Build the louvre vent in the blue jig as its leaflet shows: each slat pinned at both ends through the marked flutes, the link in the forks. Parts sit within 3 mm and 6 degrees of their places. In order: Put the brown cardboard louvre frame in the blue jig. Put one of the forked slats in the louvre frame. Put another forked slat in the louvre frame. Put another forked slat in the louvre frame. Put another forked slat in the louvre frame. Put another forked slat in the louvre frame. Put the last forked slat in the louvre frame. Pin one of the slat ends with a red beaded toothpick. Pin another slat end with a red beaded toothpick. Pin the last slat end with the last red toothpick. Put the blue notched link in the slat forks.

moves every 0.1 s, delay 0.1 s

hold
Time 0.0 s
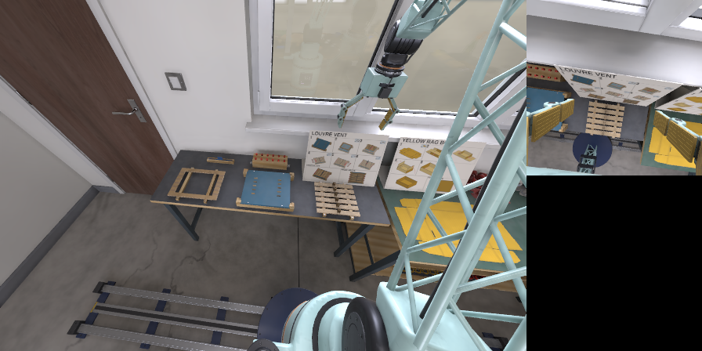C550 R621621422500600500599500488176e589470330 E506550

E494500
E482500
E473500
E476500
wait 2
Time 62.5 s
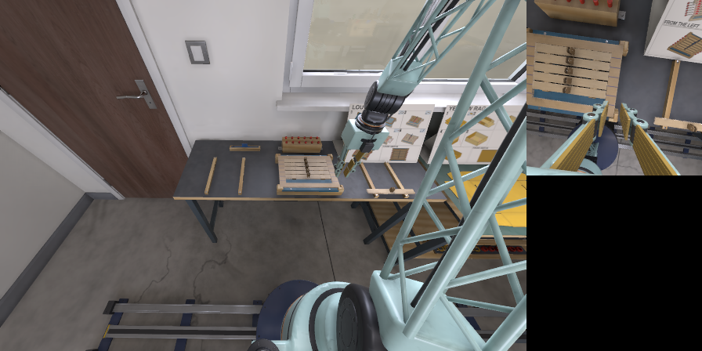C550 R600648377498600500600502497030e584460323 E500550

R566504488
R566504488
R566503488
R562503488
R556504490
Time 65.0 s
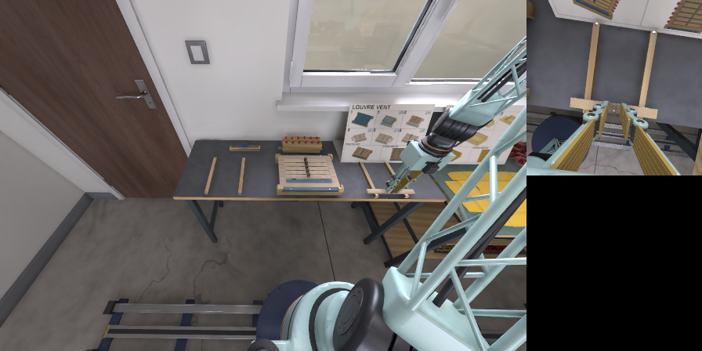C550 R658664365500600500600500497030e623475323 E500550

hold
R500500500
hold
hold
hold
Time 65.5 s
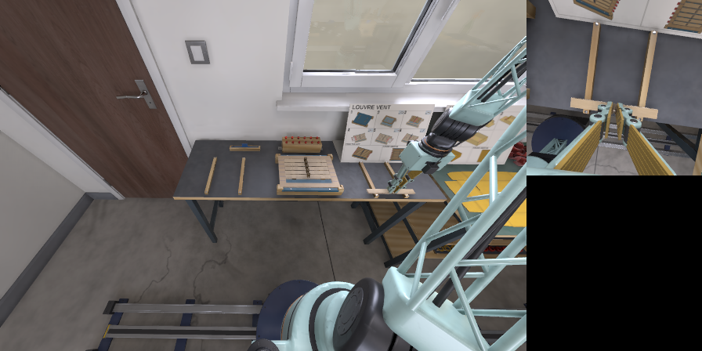C550 R657664365500600500600500497010e623475323 E500550

hold
hold
R500494500
R500487500
R499475500
R496467501
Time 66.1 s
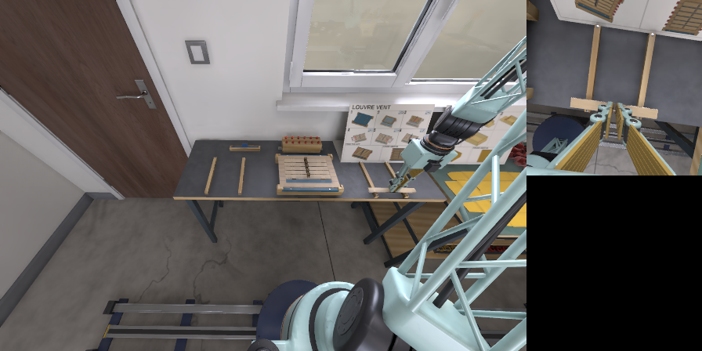C550 R657660365500600500600500497010e622473322 E500550

R484467501
R470475503
R453486506
R441494507
R435499507
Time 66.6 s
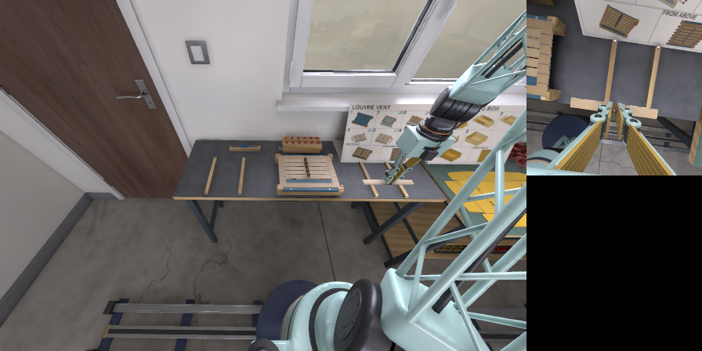C550 R643648367501600501600499497010e609463315 E500550

R433501506
R433500507
R433501507
R434501507
R433501507
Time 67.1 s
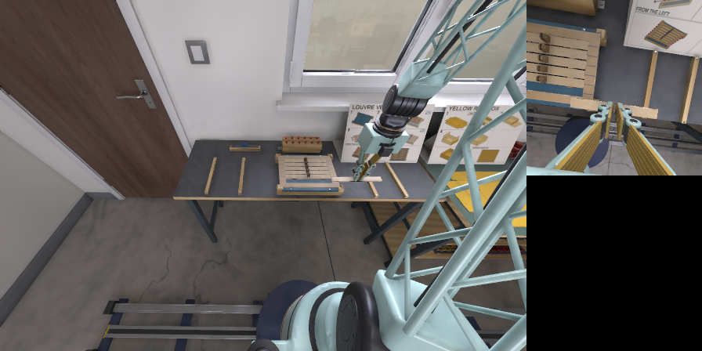C550 R608648371503600500600497497010e588459319 E500550

R434500507
R435500506
R440501506
R446501505
R456504505
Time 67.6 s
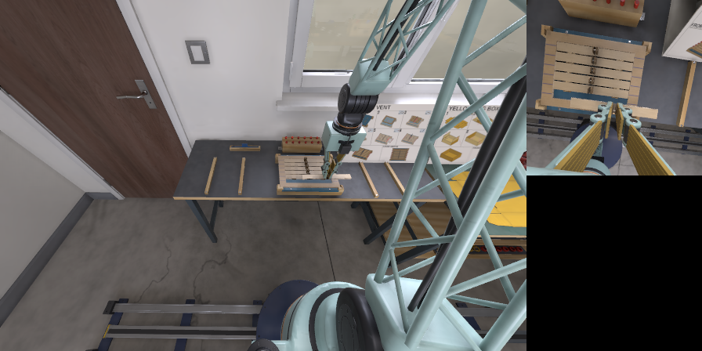C550 R576648376503600500600497497010e568458322 E500550

R465507504
R476513503
R484516502
R492515501
R497512500
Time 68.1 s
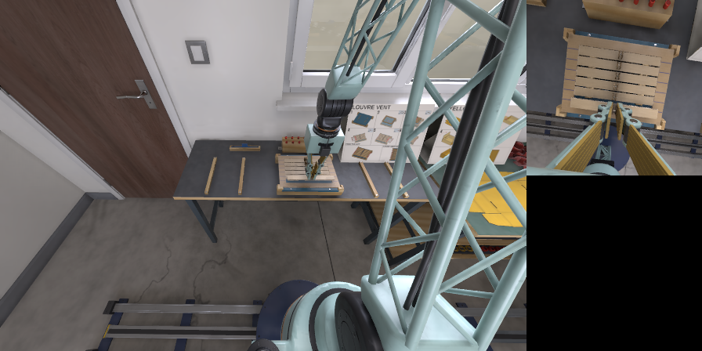C550 R562653378501600500600499497010e559460328 E500550

hold
hold
hold
hold
hold
hold
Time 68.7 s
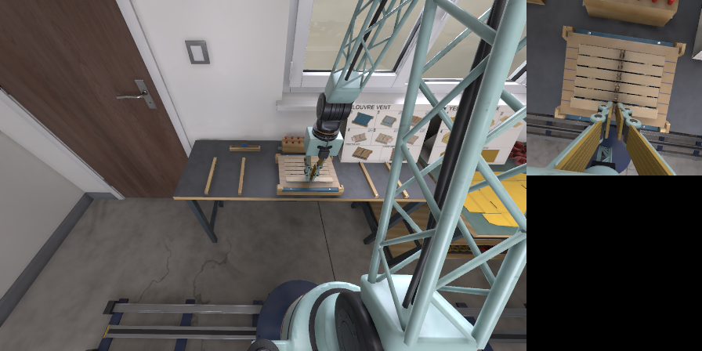C550 R561655378500600500600500497010e560462331 E500550

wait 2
R500501500
R500503500501500499500
R500505500
R500506500
R500506500
R500506500
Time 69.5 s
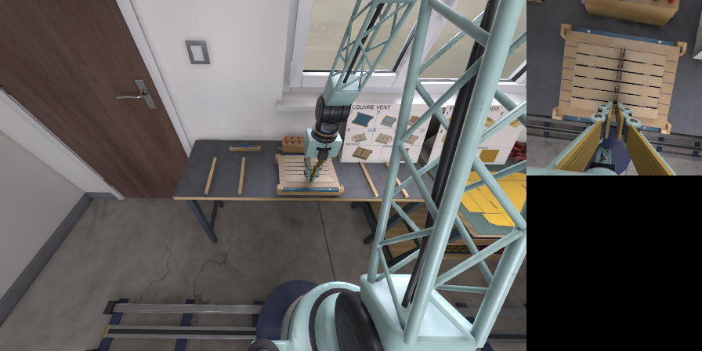C550 R561657377501600501600499497010e559463332 E500550

hold
hold
hold
hold
R500500500501500500520
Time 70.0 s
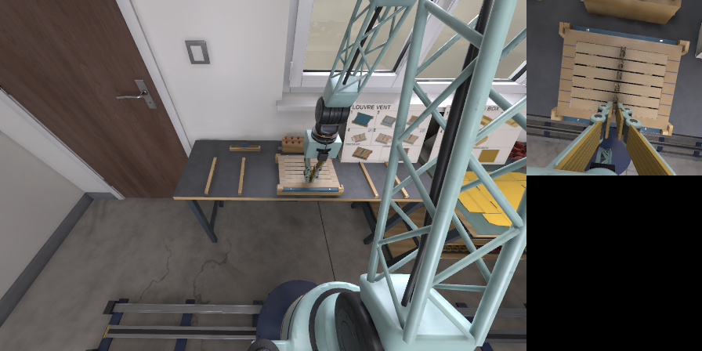C550 R561658377500600501600500497010e559464333 E500550

hold
hold
hold
hold
hold
hold
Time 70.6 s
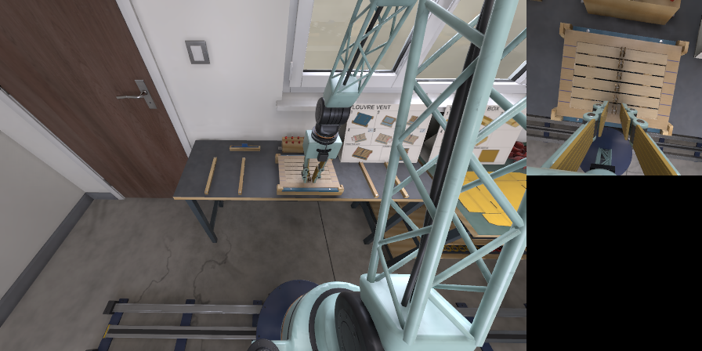C550 R561658377500600501600500497030e559464333 E500550

hold
R500494500
R500486501500500500494
R499477502499502501500
R498473506498506502500
R496478512497512505500
R494489519496518508500
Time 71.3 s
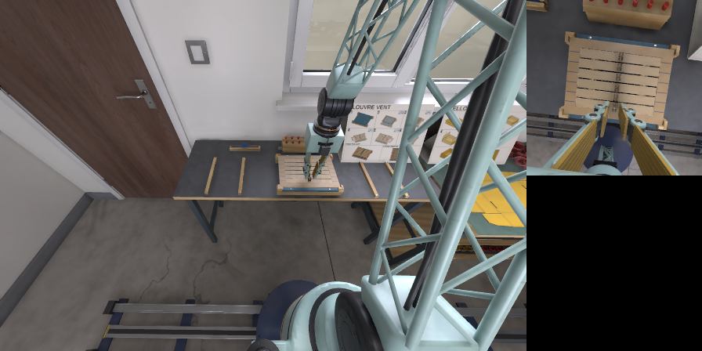C550 R561650379499600501600501493024e559459326 E500550

R492497526495523510500
R490498530495528512500
R489499533495531514500
R489499534495532515500
R489499535495532516500
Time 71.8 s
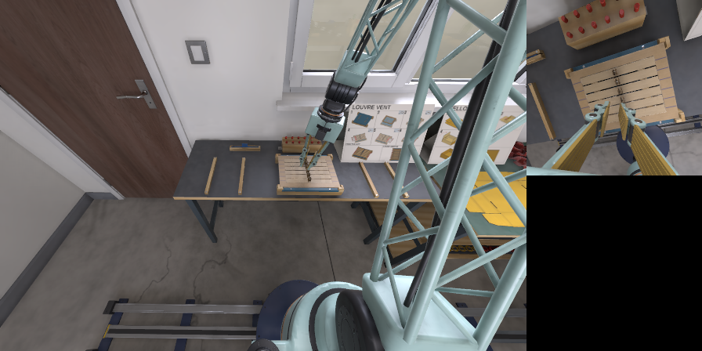C550 R557646391482598497586514452024e565463332 E500550

R489499535495533516500
R490499535495533516500
R489499535496533515500
R489499536496534515500
R489498535496533515500
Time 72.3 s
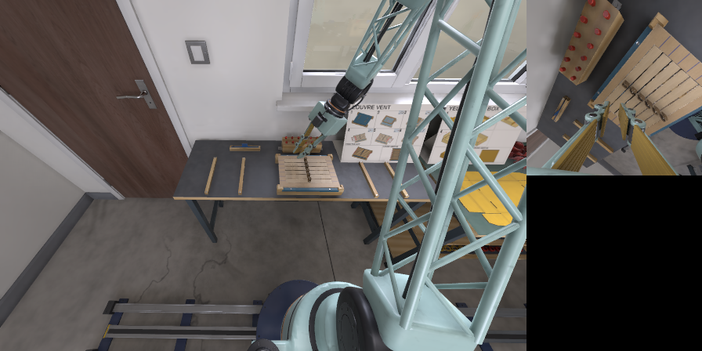C550 R551645409458591504540523411024e574471341 E500550

R490498535496533516500
R490498535497533515500
R491499534497533514500
R491499531497531513500
R492499528497527512500
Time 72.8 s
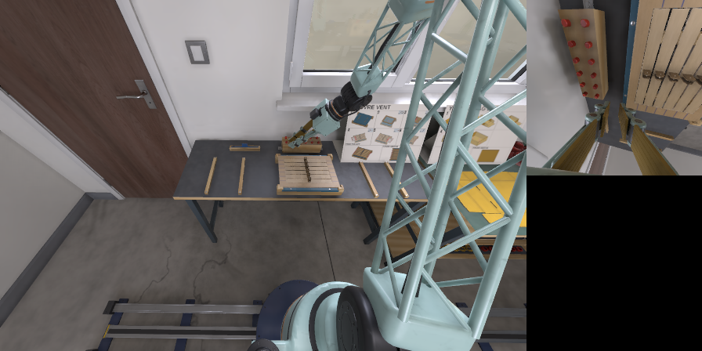C550 R546644428446580525480516403024e579476346 E500550

R493499525498524511500
R494499521498521509500
R495501518498519508500
R496506514499514506500
R498512510500510504500
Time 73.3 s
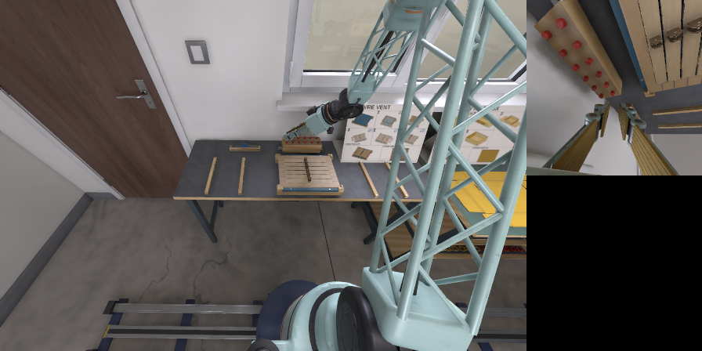C550 R543644440446573542441503419024e578479350 E500550

R499514505500506502500
R499511502
R500506500
hold
hold
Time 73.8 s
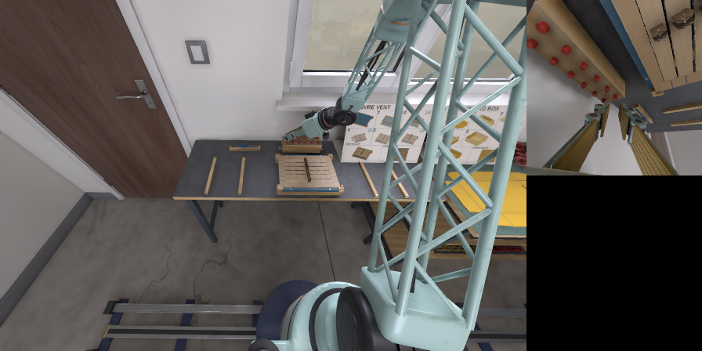C550 R542649443447571547434500425024e577482354 E500550

hold
hold
R500503500
R499507501
R499510501
R500511501
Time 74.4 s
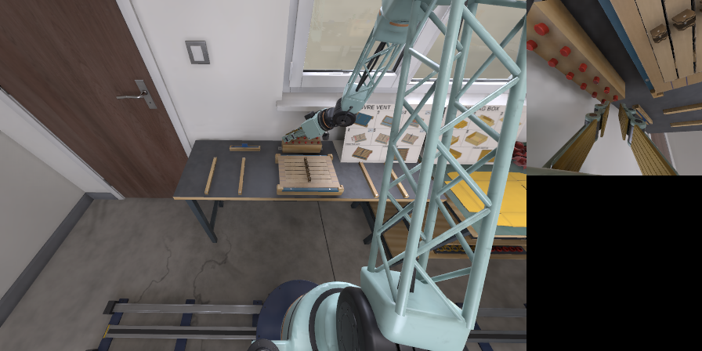C550 R542650443447571547434500425024e577483355 E500550

R500508500
R500506500
hold
hold
R500500500
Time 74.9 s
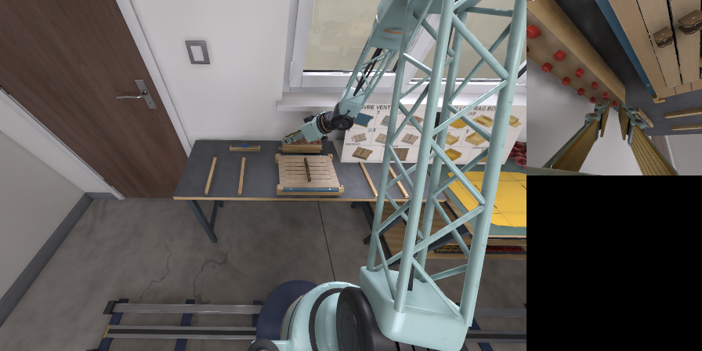C550 R542654443447571547434500425024e578486357 E500550

R500500500500500500476
hold
hold
hold
hold
hold
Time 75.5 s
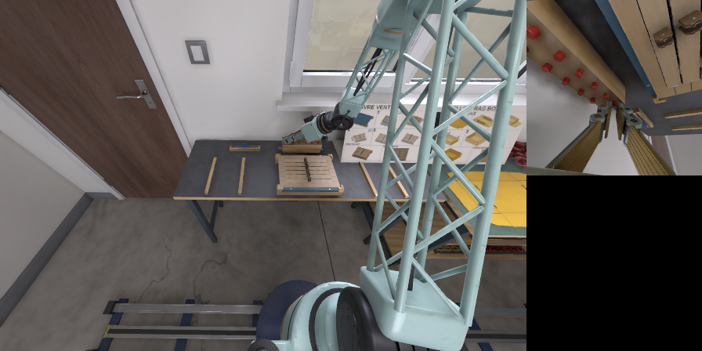C550 R542654443447571547434500425011e578486357 E500550

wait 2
R500491500
R500481500
R500466500
R499458501
R497462499498498498500
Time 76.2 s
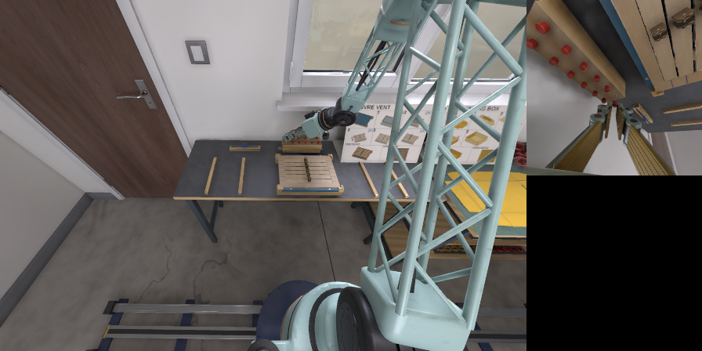C550 R542647443447571548433500426011e577481352 E500550

R494474498497496495500
R488488496494494492500
R485495495492492489500
R484501494491492487500
R485503494492492487500
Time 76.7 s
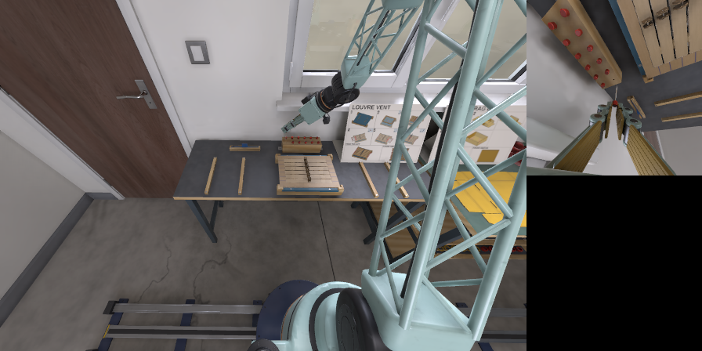C550 R537635441452579538440501420011e569471342 E500550

R484503494492492487500
R484504494492492487500
R483505493492492486500
R483505491492492485500
R481507490492492484500
